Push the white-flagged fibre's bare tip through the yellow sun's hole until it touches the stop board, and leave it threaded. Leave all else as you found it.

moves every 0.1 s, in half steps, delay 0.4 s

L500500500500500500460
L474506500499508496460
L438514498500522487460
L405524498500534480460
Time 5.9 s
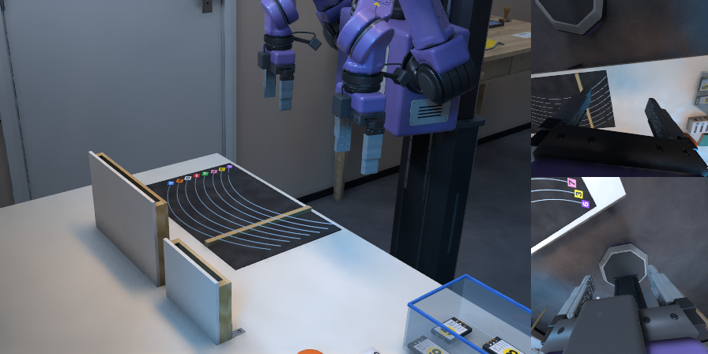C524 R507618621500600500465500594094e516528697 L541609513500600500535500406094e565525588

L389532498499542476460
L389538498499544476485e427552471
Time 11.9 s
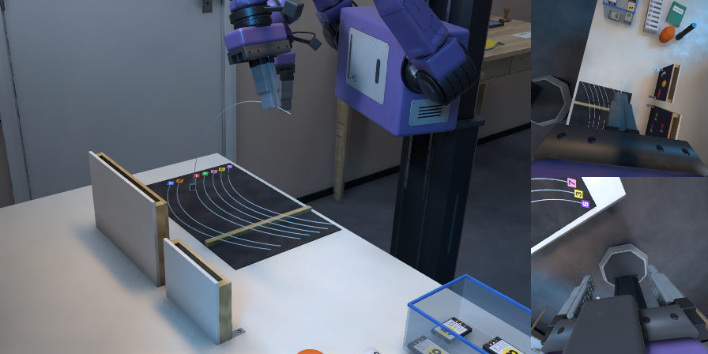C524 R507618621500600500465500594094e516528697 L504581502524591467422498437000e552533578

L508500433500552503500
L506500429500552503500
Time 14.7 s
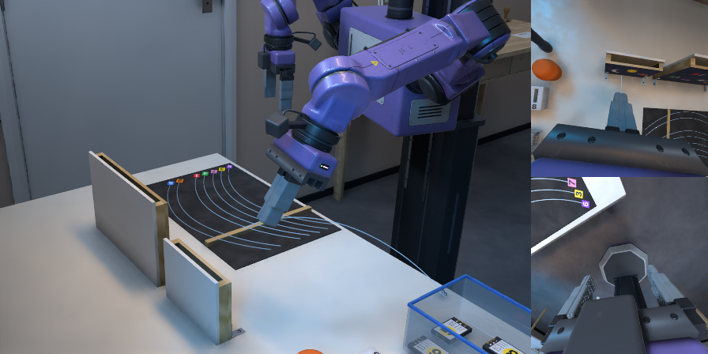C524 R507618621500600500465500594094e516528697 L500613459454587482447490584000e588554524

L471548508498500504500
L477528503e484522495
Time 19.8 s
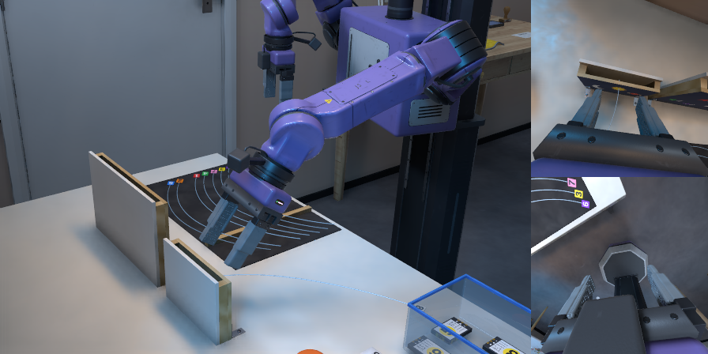C524 R507618621500600500465500594094e516528697 L484623460448581472440490580060e579562522

hold
hold
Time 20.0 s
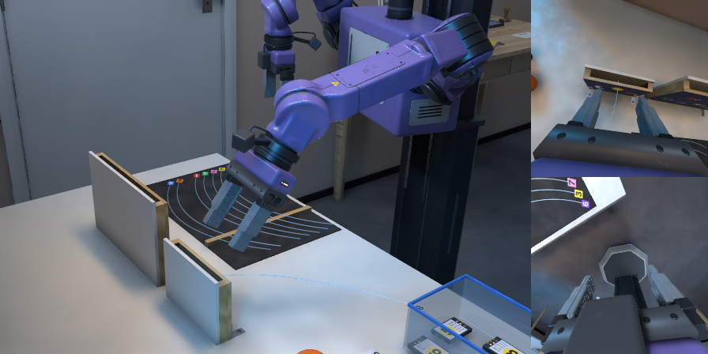C524 R507618621500600500465500594094e516528697 L485617460448581472440490580060e582559522

hold
hold
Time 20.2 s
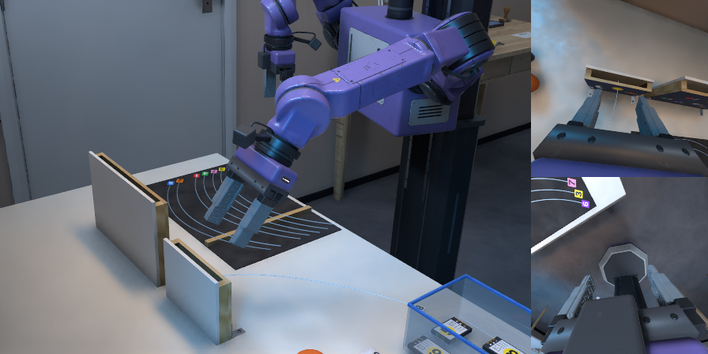C524 R507618621500600500465500594094e516528697 L486617460449581472440490580060e582558522

hold
hold
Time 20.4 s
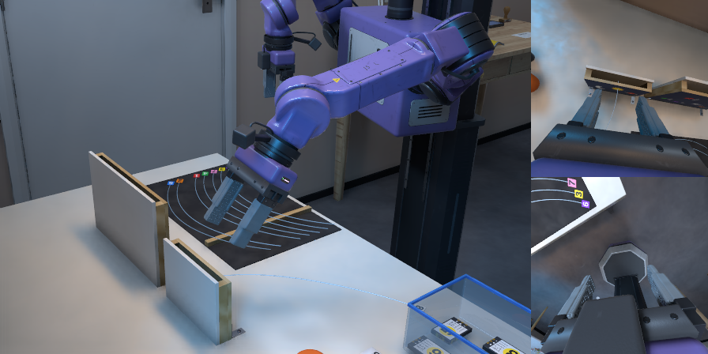C524 R507618621500600500465500594094e516528697 L486617460449581472440490580060e582558522

hold
hold
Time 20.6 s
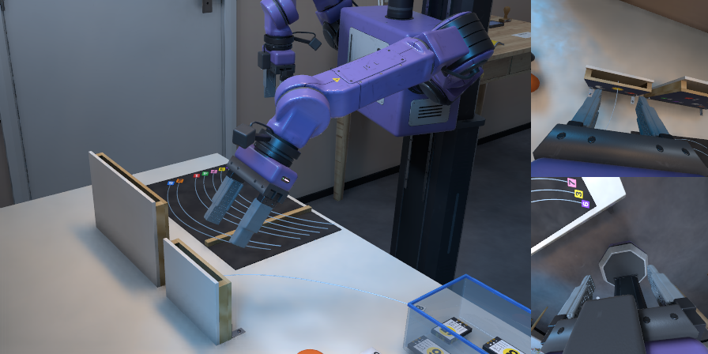C524 R507618621500600500465500594094e516528697 L486616460449581472440490580060e582558522

hold
hold
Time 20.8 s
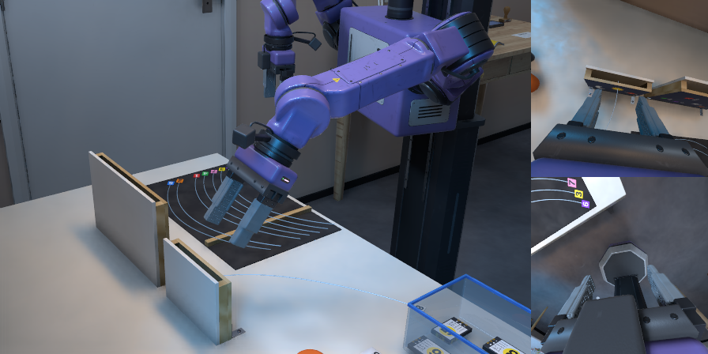C524 R507618621500600500465500594094e516528697 L486617460449581472440490580060e582558522

hold
hold
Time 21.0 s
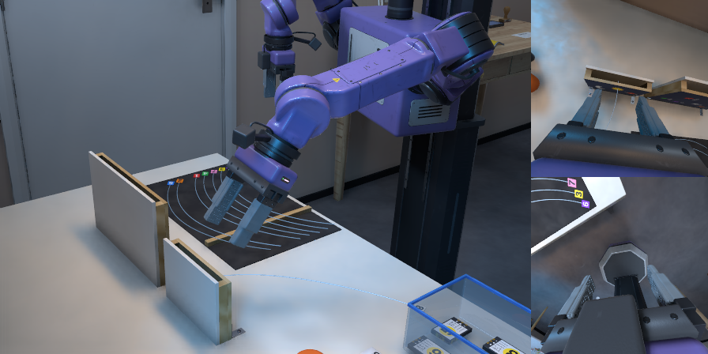C524 R507618621500600500465500594094e516528697 L486617460449581472440490580060e582558522

done
